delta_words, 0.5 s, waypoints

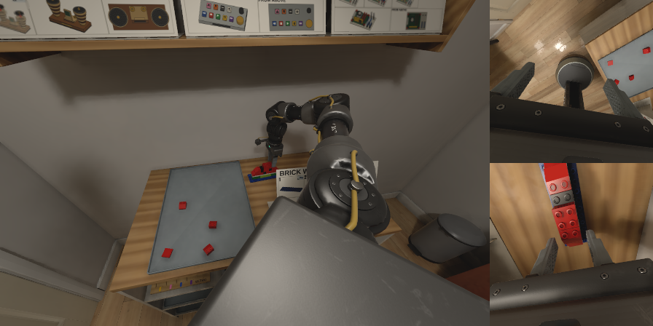R 147 587 676, 0 100 0, -24 0 97, 46. L -544 207 76, 0 100 0, 58 0 81, 110. Base. Head -54 41. Camera 690, 0 66 75, 100 0 0

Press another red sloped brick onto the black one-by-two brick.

R left 60 up 23 near 29 ccw 11 L near 1 B500500500 E501500
